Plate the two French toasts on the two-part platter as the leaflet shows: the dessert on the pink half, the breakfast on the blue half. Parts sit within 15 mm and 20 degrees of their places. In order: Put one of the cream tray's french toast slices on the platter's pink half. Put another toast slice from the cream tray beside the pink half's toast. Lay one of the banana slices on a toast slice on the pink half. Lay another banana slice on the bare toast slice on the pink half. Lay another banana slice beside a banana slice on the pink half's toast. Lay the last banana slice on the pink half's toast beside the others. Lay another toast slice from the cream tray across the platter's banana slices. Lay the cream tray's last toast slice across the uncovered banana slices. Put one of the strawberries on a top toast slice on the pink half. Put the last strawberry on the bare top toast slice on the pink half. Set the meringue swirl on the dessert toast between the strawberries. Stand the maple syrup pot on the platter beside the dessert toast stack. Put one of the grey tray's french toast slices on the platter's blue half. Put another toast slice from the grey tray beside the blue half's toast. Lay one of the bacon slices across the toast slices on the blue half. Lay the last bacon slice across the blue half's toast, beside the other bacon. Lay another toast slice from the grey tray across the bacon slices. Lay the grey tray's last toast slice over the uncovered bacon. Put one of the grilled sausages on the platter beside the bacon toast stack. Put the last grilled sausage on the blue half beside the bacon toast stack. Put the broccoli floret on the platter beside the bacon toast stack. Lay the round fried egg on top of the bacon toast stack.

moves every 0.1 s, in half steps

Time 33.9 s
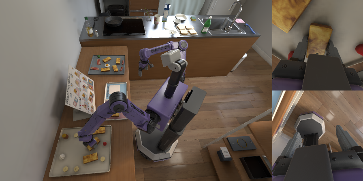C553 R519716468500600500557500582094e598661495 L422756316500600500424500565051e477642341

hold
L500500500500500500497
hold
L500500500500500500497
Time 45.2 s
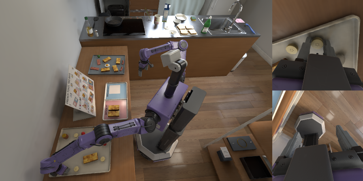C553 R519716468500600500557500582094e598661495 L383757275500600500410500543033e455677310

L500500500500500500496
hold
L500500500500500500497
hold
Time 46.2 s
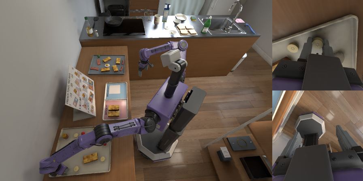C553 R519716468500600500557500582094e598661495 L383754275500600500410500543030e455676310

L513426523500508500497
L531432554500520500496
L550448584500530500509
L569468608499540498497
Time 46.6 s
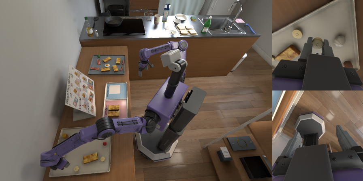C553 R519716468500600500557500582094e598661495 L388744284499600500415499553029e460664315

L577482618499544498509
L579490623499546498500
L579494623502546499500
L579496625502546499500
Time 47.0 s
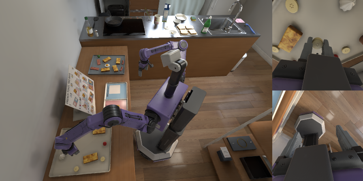C553 R519716468500600500557500582094e598661495 L400742304499600500431500573028e470648325

L579498625502546499500
L579498625499546498500
L579498625499546498500
L579498625501546497500
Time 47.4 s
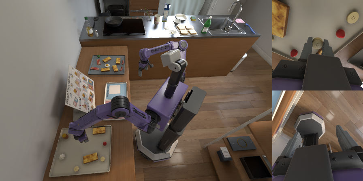C553 R519716468500600500557500582094e598661495 L413741324499600499452500588028e481640333

L577498626502546499500
L577498626502546499500
L579498625502546499500
L579498625501546497500
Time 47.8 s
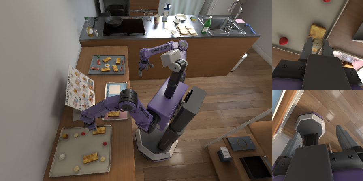C553 R519716468500600500557500582094e598661495 L425741344499600500476500597028e490635339

L579498625501546497500
L577498626501548497500
L576498625502546499500
L572498618502544499500
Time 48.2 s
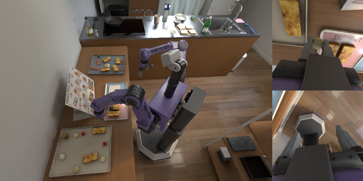C553 R519716468500600500557500582094e598661495 L437741364499600499501501600028e499632345

L565498606502538499500
L553500585502530499500
L539500563502524499500
L523500540
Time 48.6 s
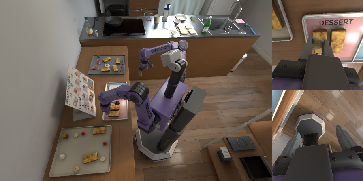C553 R519716468500600500557500582094e598661495 L446740377499600500518500598028e503632348

L512500521
hold
hold
hold
L501516502
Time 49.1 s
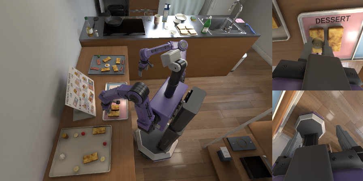C553 R519716468500600500557500582094e598661495 L447740379500600500520500598028e504631348

L500534500
L502544499
L500546500
L500538500
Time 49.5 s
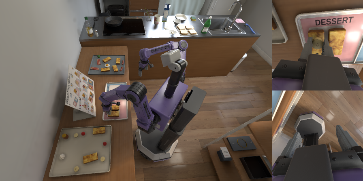C553 R519716468500600500557500582094e598661495 L447746379500600500520500598028e500633350

L502530499
L502520499
L500514500
hold
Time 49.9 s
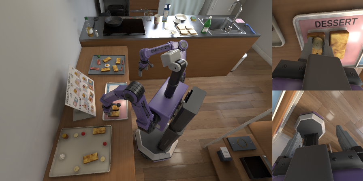C553 R519716468500600500557500582094e598661495 L447750379500600500520500598028e498634352

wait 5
L502500499
hold
hold
hold
L500500500500500500512
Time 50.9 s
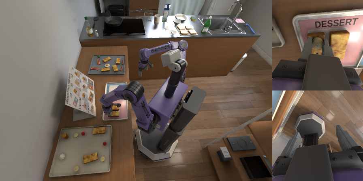C553 R519716468500600500557500582094e598661495 L447751379500600500520500598028e497634352

hold
hold
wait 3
L500482500
L500464496
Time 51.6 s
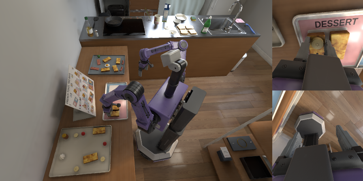C553 R519716468500600500557500582094e598661495 L447750379500600500520500598040e498634352

L492444482500506500500
L484438461500512500505
L467450427500522500500e519488461
L454470395499528498500e504494467
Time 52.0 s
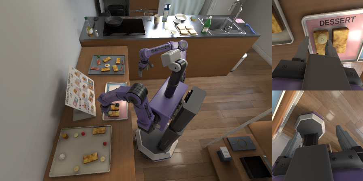C553 R519716468500600500557500582094e598661495 L445741374500600500526500597045e502631346

L444488373499534498500e485500462
L440500364497538499500e470504448
L440506359498540501500e461506437
L440508359498540501500e459510432
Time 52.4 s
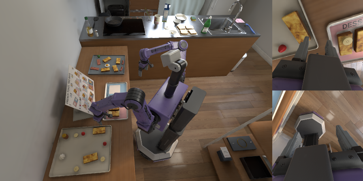C553 R519716468500600500557500582094e598661495 L435740353500600501544499590045e498632338

L440508359498540501500e457514433
L440508359498540501500e457518449
L439508357497540499500e455522466
L439508357498540501500e451524479
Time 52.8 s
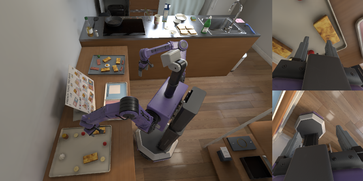C553 R519716468500600500557500582094e598661495 L425741330500600501563499577045e491634328

L439508357498540501500e447528484
L439506357498540501500e443532484
L439506357497540502500e437540483
L439506357497540502500e435546475
